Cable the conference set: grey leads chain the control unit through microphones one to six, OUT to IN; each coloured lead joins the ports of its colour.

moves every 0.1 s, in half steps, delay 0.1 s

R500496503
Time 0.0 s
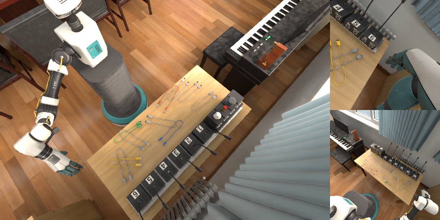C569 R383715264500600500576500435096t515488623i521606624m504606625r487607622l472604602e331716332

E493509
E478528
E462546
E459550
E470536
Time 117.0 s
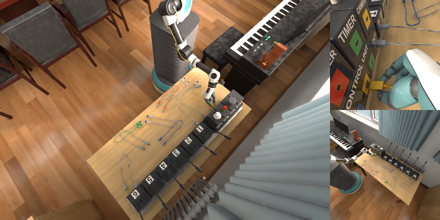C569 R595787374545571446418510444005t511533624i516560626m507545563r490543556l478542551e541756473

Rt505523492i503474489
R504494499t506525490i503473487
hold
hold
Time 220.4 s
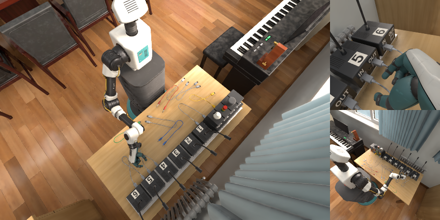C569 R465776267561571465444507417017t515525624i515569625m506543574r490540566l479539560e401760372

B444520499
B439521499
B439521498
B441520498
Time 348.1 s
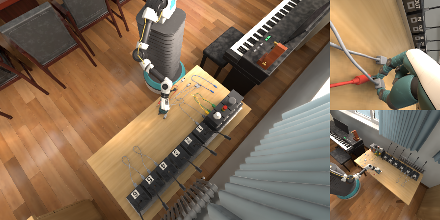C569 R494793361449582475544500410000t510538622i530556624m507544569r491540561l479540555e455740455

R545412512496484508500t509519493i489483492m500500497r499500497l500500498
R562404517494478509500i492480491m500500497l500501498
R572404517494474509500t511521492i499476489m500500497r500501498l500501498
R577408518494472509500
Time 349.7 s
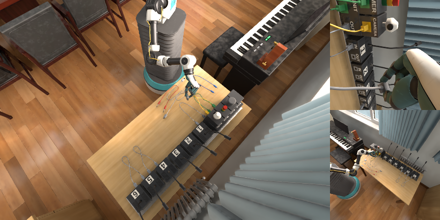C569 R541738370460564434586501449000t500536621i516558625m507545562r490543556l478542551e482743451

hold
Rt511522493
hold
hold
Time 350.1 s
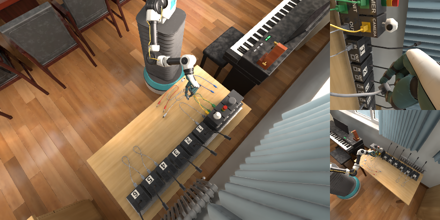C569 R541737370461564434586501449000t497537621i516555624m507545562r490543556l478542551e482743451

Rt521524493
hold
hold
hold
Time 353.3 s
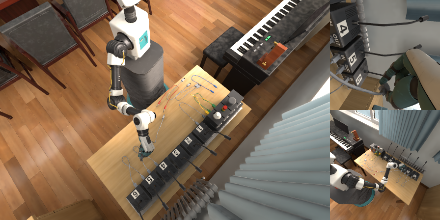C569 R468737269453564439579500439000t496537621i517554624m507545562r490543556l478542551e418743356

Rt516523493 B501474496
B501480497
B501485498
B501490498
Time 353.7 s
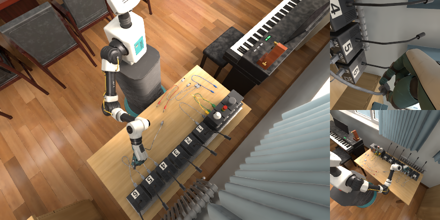C569 R460737260452564440579500438000t496538620i517554624m507545562r490543556l478542551e412743348

hold
hold
hold
hold
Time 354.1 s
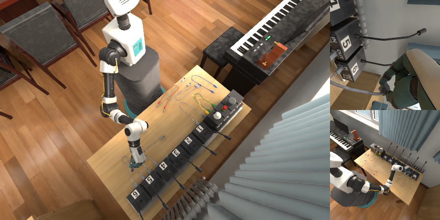C569 R459737259452564440578501438000t496538620i517554624m507545562r490543556l478542551e411743347

hold
hold
hold
hold
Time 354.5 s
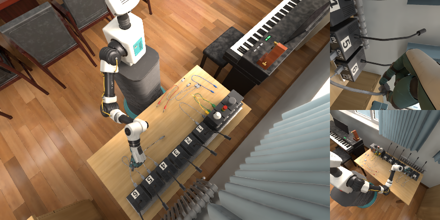C569 R459738259452564440578501438000t496538620i517554624m507545562r490543556l478542551e411743347

Rt518523493
hold
hold
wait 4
R504504507500492500500
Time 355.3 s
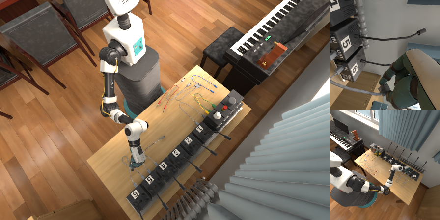C569 R459737259452564440578501438000t496538620i517553623m507545562r490543556l478542551e411743347

R508514514501484499500
R515530524504468496500
R523542533507456496500t519523493i503483492
R529554539510444496500t521524493i503482491
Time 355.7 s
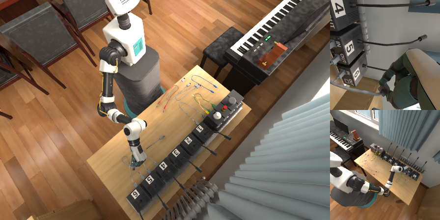C569 R461742261461566435586500449000t495538620i517552623m507545562r490543556l478542551e399740348

R533560540511440495500
R533560540513440496500
R534562539513440496500
R534562539513438499500
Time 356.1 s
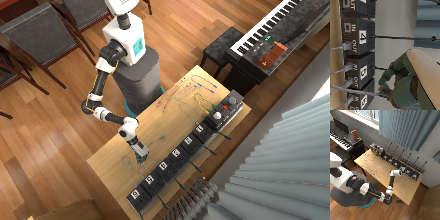C569 R468754268488571430599501484000t496540620i519552623m507545562r490543556l478542551e383728347

R534562536513440499500
R534560536511440500500
R536560535511440500500
R536560532510440502500
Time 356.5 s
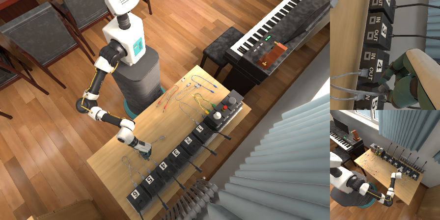C569 R475766275514576437597501523000t496540620i519552623m507545562r490543556l478542551e383728347

R539562532511440503500
R543562528510440504500
R548562521508444506500
R547552500506458503500
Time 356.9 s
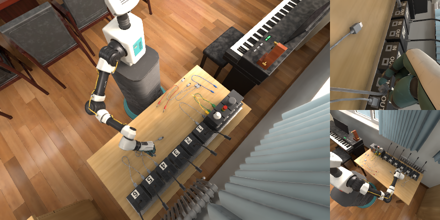C569 R483779281534581452581500558000t496540620i519552623m507545562r490543556l478542551e399739347

R544538480503476503500
R532520472
R520506478
R507498487
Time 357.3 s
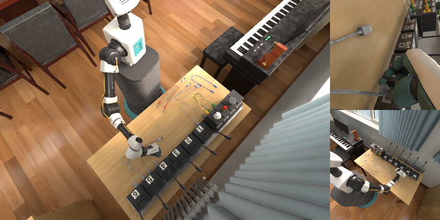C569 R491786278540582459571500570000t496540620i519552623m507545562r490543556l478542551e416742346

hold
hold
hold
hold
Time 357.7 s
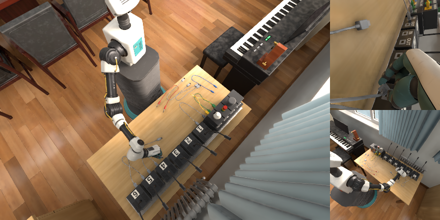C569 R492786276540582459572501570000t496540620i519552623m507545562r490543556l478542551e418742346

R491496511
R482496522
R468496539
R459498556
R455508565
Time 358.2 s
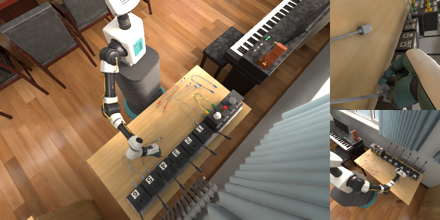C569 R488786281539582458572501570000t496540620i519552623m507545562r490543556l478542551e406742348

R460518566501500499500
R475532549
R488540528
R497536511
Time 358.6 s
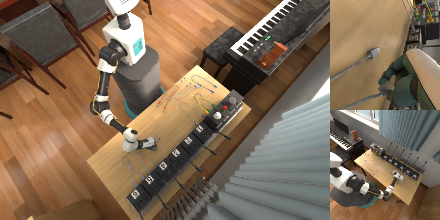C569 R482791291540582459572500570000t496540620i519552623m507545562r490543556l478542551e394742351

R500524503
hold
hold
hold
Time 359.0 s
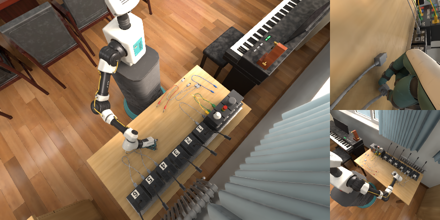C569 R481796292540582459572500570000t496540620i519552623m507545562r490543556l478542551e395743352

hold
Rt519521494i502483492m500500501
Rt518509499i500494497m500499504r500498502l501499502
Rt516494503i498510501m500499509r500499504l501498505
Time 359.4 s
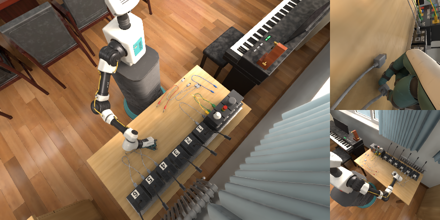C569 R481796292540582459572500570000t495539620i517553624m507545563r490543556l478542551e395743352

Rt515486504i498517502m500499506r500498508
Rt513488502i498515501l500499503
Rt509490501m499500502r500500504l500500502
Rt505496500i500502500r500500502l500500502
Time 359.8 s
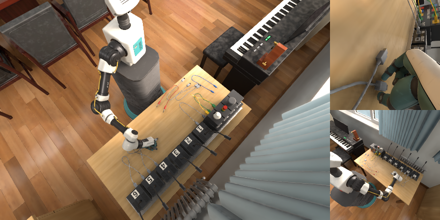C569 R481795292540582459572500570018t512525624i515570626m507544570r490540564l479539556e395743352

Rt501500500m500500502r500500502
Rm500500502l500500502
Rm500500502
Rm500500502
hold
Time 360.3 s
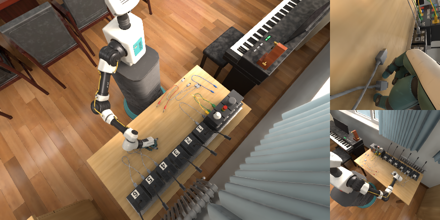C569 R481795292540582459572500570019t515523624i515571626m506543574r490540566l478540559e395743352

R499488501
R498472504
R490452512
R474434528
R462432539
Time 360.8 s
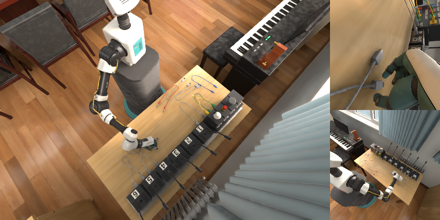C569 R480790293540582459572500570019t515523624i515571626m506543574r490540566l478540559e389737350

R467444537
R480466528
R491484514
hold
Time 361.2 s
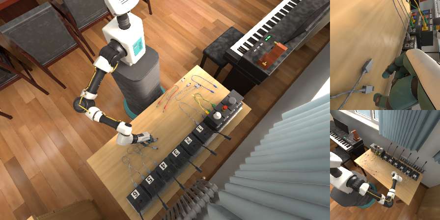C569 R474781298540582459572500570019t515523624i515571626m506543574r490540566l478540559e378719346

hold
hold
R501494501503506503500t500502500i500498500
R503490503508514509500t500505499i500494499r500500499
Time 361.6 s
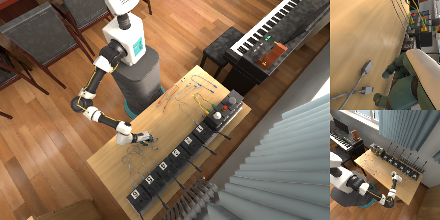C569 R474781298540582459572500570019t515523624i515571626m506543574r490540566l478540559e378719346

R506484503517528515500t500501500i500499500r499500500
R506480500526540519500i499500500
R507478499533548521500i500501500
R507476496538552519500
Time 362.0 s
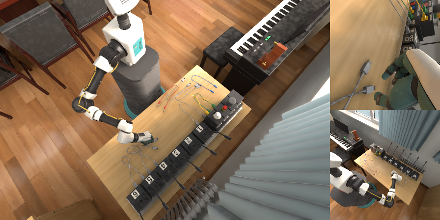C569 R474779298524590464584500554016t515525624i515569625m506543574r490540566l478540559e381723346

R506480497539552518500r501500500
R504482496541552514500
R503486497541554511500
R502488496542554507500
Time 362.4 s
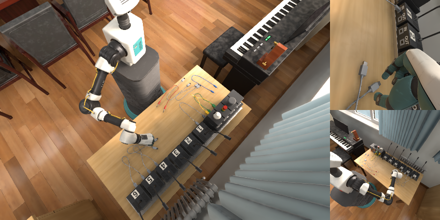C569 R475776298504599484597499523016t515525624i515569625m506543574r490540566l478540559e387730346

R502494496542552504500
R500496494542552498500
R499498496543552495500
R496500496541552491500
